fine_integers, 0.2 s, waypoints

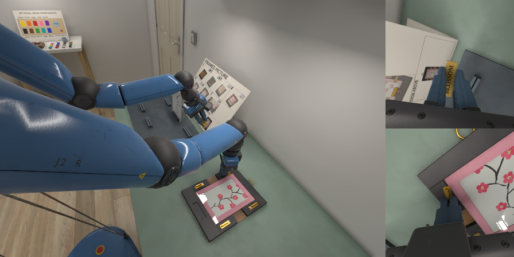R 621 -188 33, 0 0 -100, -60 -80 0, 3. L 692 22 133, 40 -12 -91, -90 13 -42, 17. Base. Camera 215 -399 624, 54 54 -65, 74 -67 5
62135,-18762,3254,-29778,9910,-38,318,69167,2246,13304,-18538,21770,-5347,1657,0,0,0

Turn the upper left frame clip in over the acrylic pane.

62153,-18828,3252,-26706,16498,-44,41,69129,2230,13266,-18539,21771,-5344,0,-5,-28,1
